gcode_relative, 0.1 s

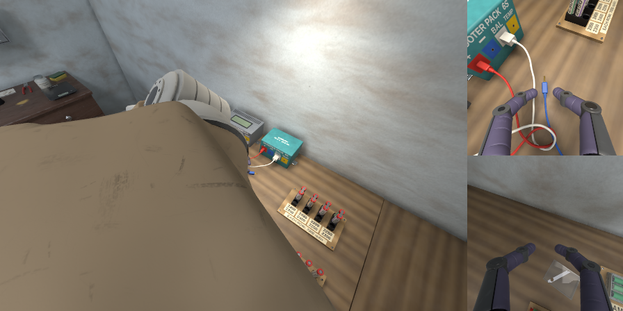R 424 -377 1018, 52 -37 -77, -58 -82 0, 31, tips 0 -24 146, 0 24 146. L 218 520 877, 54 -26 -80, -43 -90 1, 25, tips 0 21 146, 0 -20 147. Base. Head 75 50. Camera 33 76 1523, 17 62 -77, 97 -26 0

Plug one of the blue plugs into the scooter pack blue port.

T1 G91 G1 X0.0 Y0.0 Z0.0 A0.0 B0.0 C0.0 S31.4
T2 G91 G1 X1.8 Y-1.6 Z-8.2 A0.0 B0.0 C0.0 S25.1
